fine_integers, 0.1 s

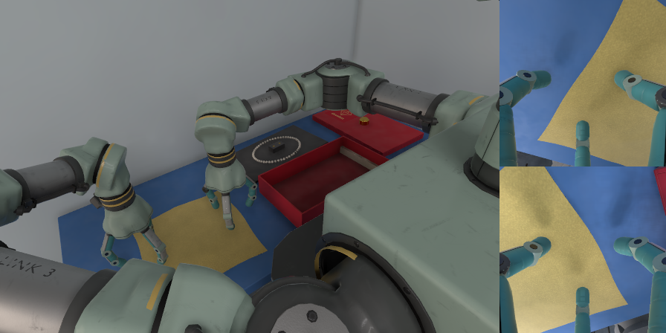R 460 80 30, 0 0 -100, -88 -48 0, 79, tips 0 -48 147, 41 24 146, -41 24 146. L 466 297 31, 0 0 -100, 85 -52 0, 80, tips 0 48 147, 41 -24 146, -41 -24 146. Base. Camera -33 278 539, 71 -38 -59, -52 -85 -9
45956,8033,3027,26963,-16044,0,7899,0,-4794,14669,4100,2354,14641,-4099,2352,14641,46559,29699,3097,27370,15343,-24,7955,0,4805,14677,4128,-2382,14644,-4122,-2384,14644,0,0,0

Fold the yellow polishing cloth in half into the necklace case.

45956,7955,2891,26957,-16045,-5,7966,0,-4767,14675,4136,2369,14643,-4134,2369,14644,46587,29700,2976,27363,15343,-30,7971,0,4803,14681,4117,-2363,14654,-4114,-2364,14655,0,14,0
